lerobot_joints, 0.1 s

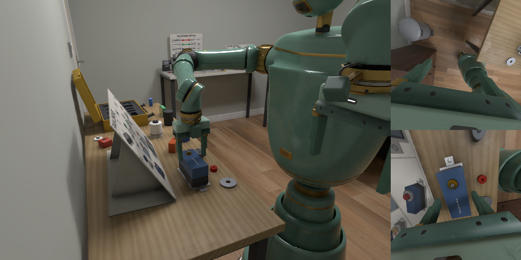R joints 99 30 -102 106 -121 93 -42, 454 -105 90, -1 1 -100, -100 0 1, 72. L joints 0 122 17 123 148 -93 66, 370 347 275, 0 0 -100, 0 -100 0, 110. Torso joints 303. Base. Camera 717 570 476, -35 -86 -38, -92 38 -1
{"right_j1.pos": 99.0, "right_j2.pos": 30.0, "right_j3.pos": -102.2, "right_j4.pos": 105.9, "right_j5.pos": -120.6, "right_j6.pos": 93.4, "right_j7.pos": -42.1, "right_grip.pos": 65, "left_j1.pos": -0.3, "left_j2.pos": 122.1, "left_j3.pos": 17.3, "left_j4.pos": 123.5, "left_j5.pos": 148.1, "left_j6.pos": -93.3, "left_j7.pos": 65.7, "left_grip.pos": 100, "t1.pos": 302.5, "forward.pos": 0.0, "left.pos": 0.0, "turn_left.pos": 0.0}

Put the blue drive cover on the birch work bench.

{"right_j1.pos": 97.4, "right_j2.pos": 29.7, "right_j3.pos": -102.9, "right_j4.pos": 105.5, "right_j5.pos": -122.0, "right_j6.pos": 92.0, "right_j7.pos": -41.1, "right_grip.pos": 65, "left_j1.pos": -0.4, "left_j2.pos": 122.1, "left_j3.pos": 17.3, "left_j4.pos": 123.5, "left_j5.pos": 148.1, "left_j6.pos": -93.3, "left_j7.pos": 65.7, "left_grip.pos": 100, "t1.pos": 302.6, "forward.pos": 0.0, "left.pos": 0.1, "turn_left.pos": 0.0}
